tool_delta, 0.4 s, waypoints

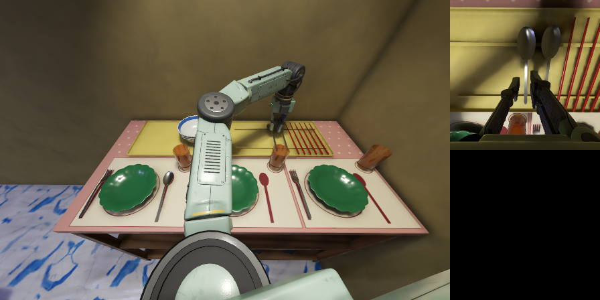R 244 456 578, 0 100 -1, 100 0 0, 20. Base. Head -14 47. Camera 533, 0 73 68, 100 0 0

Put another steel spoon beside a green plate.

R501501548500501500500 B500500500 E500500
